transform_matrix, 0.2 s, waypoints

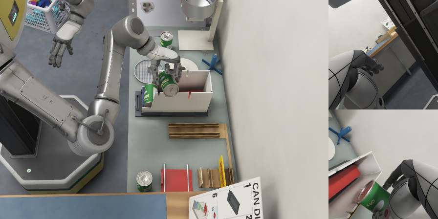R 594 -126 239, 12 -43 -89, 98 19 4, 32, tips 13 16 134, 16 79 135, 7 49 68, -11 47 60. L 174 89 89, -19 -41 -89, 36 82 -45, 104, tips 9 10 133, 25 -112 135, 7 -113 135, -11 -113 131. Base. Camera 508 -772 1188, 6 49 -87, 100 -3 5
right matrix: -0.153 0.981 0.120 0.594 0.880 0.190 -0.434 -0.126 -0.449 0.039 -0.893 0.239; gripper: 0.032; thumb: 0.013 0.016 0.134; index: 0.016 0.079 0.135; middle: 0.007 0.049 0.068; ring: -0.011 0.047 0.060
left matrix: -0.914 0.360 -0.188 0.174 0.406 0.817 -0.409 0.089 0.006 -0.450 -0.893 0.089; gripper: 0.104; thumb: 0.009 0.010 0.133; index: 0.025 -0.112 0.135; middle: 0.007 -0.113 0.135; ring: -0.011 -0.113 0.131
base: 0.000 0.000 0.000

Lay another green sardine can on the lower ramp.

right matrix: -0.065 0.997 -0.048 0.603 0.974 0.053 -0.220 -0.089 -0.217 -0.061 -0.974 0.235; gripper: 0.018; thumb: 0.014 0.038 0.130; index: 0.018 0.058 0.130; middle: 0.007 0.048 0.068
left matrix: -0.914 0.360 -0.187 0.173 0.406 0.818 -0.408 0.088 0.006 -0.449 -0.893 0.090; middle: 0.006 -0.113 0.135
base: -0.001 0.001 0.001
